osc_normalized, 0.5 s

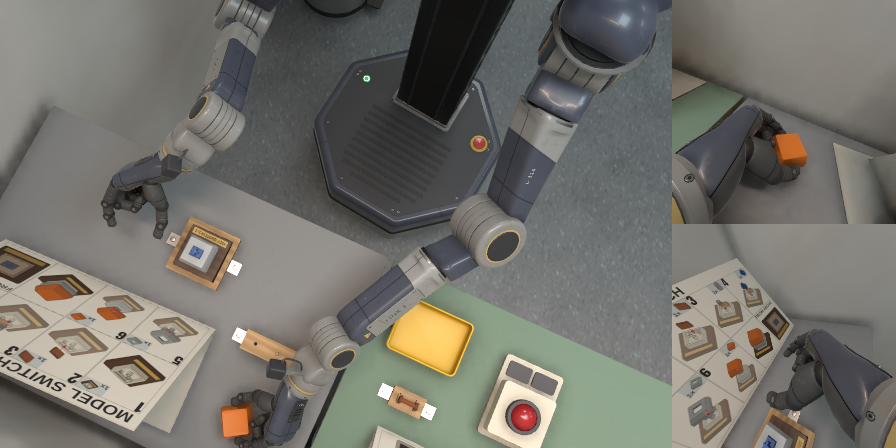R 606 -252 127, 73 24 -64, 31 -95 0, 42, tips 15 7 124, 15 86 125, 6 44 74, -10 40 66, -21 40 59. L 795 58 19, 51 -63 -58, -78 -62 -1, 33, tips 15 -12 125, 15 -76 125, 7 -44 74, -10 -40 66, -21 -39 60. Base. Camera 594 125 1171, -15 -9 -98, -53 85 0

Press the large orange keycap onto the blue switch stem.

[-0.001, 0.000, 0.001, 0.000, 0.000, 0.000, 0.12, 0.000, 0.000, 0.000, 0.000, 0.000, 0.000, 0.000, 0.000, 0.000, 0.000, 0.000, 0.000, 0.000, 0.000, 0.000, -0.479, -0.274, 0.273, -0.006, 0.000, -0.198, 0.69, 0.008, -0.144, -0.021, 0.012, 0.145, -0.026, 0.000, 0.000, -0.033, 0.001, 0.000, -0.031, 0.004, -0.006, -0.028, 0.000, 0.000, 0.000]
